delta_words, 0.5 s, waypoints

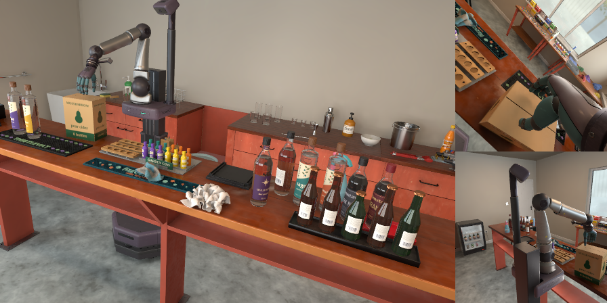R -756 393 1829, 0 100 0, -16 0 -99, 67, tips 15 5 124, 21 86 126, 4 90 125, -12 90 122, -28 94 108. Base. Camera 674, 3 35 93, 100 -9 0

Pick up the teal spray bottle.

R right 129 down 26 near 62 ccw 19 close 20t500509500i500491500m500488500r500487500l500486502 B500500500
